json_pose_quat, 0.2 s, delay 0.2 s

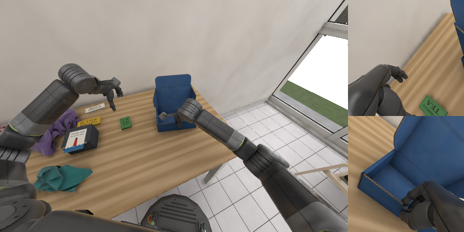R 490 57 850, -4 -1 -100, 94 35 -5, 0, tips 14 39 124, 25 51 125, 2 50 125, -10 43 56, -22 42 51. L 489 371 977, 5 1 -100, -98 -18 -5, 84, tips 15 3 124, 24 -96 125, 6 -96 125, -10 -40 66, -22 -39 59. Base. Head 10 45. Camera 100 14 1357, 66 12 -74, 17 -99 -1
{"right": {"position": [0.490, 0.057, 0.850], "rotation": [0.014, -0.570, -0.821, 0.019], "gripper": 0.000, "thumb": [0.014, 0.039, 0.124], "index": [0.025, 0.051, 0.125], "middle": [0.002, 0.050, 0.125], "ring": [-0.010, 0.043, 0.056], "little": [-0.022, 0.042, 0.051]}, "left": {"position": [0.489, 0.371, 0.977], "rotation": [0.022, -0.768, 0.640, -0.016], "gripper": 0.084, "thumb": [0.015, 0.003, 0.124], "index": [0.024, -0.096, 0.125], "middle": [0.006, -0.096, 0.125], "ring": [-0.010, -0.040, 0.066], "little": [-0.022, -0.039, 0.059]}, "base": [0.000, 0.000, 0.000], "head": [0.168, 0.781]}

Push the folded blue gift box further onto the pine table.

{"right": {"position": [0.492, 0.060, 0.849], "rotation": [0.015, -0.570, -0.822, 0.021], "thumb": [0.016, 0.066, 0.112], "index": [0.021, 0.041, 0.121], "middle": [0.005, 0.040, 0.119], "little": [-0.021, 0.041, 0.051]}, "left": {"position": [0.492, 0.375, 0.974], "rotation": [0.020, -0.768, 0.640, -0.016], "index": [0.024, -0.097, 0.125], "little": [-0.021, -0.039, 0.059]}, "head": [0.165, 0.780]}
